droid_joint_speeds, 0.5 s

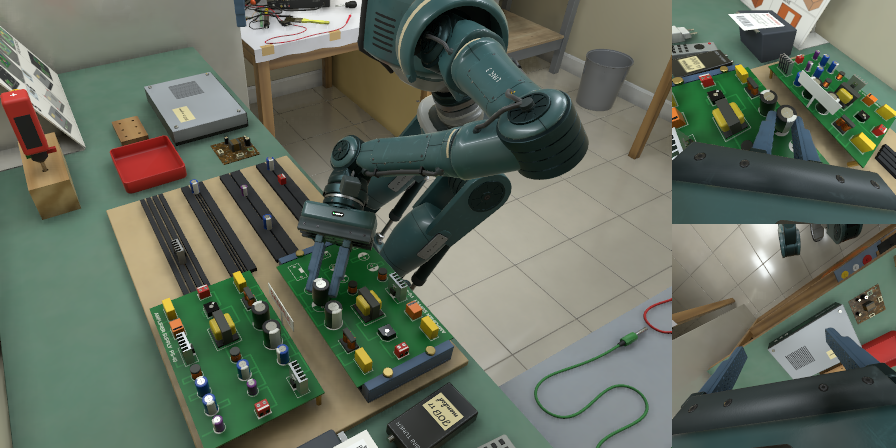R joints 116 55 -98 112 -71 97 -122, 401 -229 218, 0 0 -100, 0 100 0, 110. L joints 25 97 -60 139 -164 95 126, 310 512 73, 36 77 -52, 91 -41 1, 23. Torso joints 345. Base. Camera 371 1035 656, -12 -74 -66, -99 15 0

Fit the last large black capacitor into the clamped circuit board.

[0.00, 0.00, 0.00, 0.00, 0.00, 0.00, 0.00, 0.00, -0.56, -0.01, 0.48, -0.04, -0.01, 0.00, 0.10, 1.00, 0.001, 0.000, 0.000, 0.000]
